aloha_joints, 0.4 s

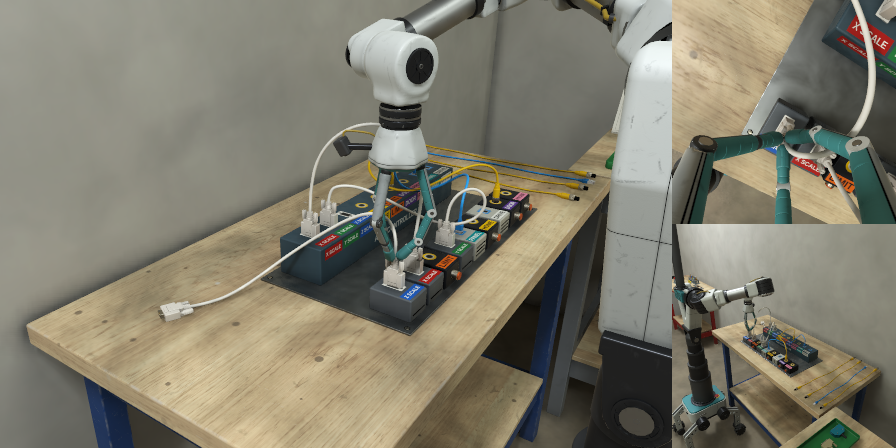R joints 116 44 -122 120 -82 69 -20, 389 -129 104, 0 0 -100, 1 -100 0, 5, tips 0 -8 198, 8 4 199, -9 4 199. Torso joints 374. Base. Camera -22 609 532, 53 -74 -41, -82 -58 0
[2.025, 0.768, -2.134, 2.103, -1.431, 1.206, -0.353, 0.03, 0.000, -0.008, 0.198, 0.008, 0.004, 0.199, -0.009, 0.004, 0.199, 0.374, 0.000, 0.000, 0.000]

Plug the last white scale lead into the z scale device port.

[2.022, 0.764, -2.134, 2.103, -1.435, 1.203, -0.349, 0.04, 0.000, -0.009, 0.200, 0.008, 0.005, 0.200, -0.009, 0.006, 0.200, 0.374, 0.000, 0.000, 0.000]
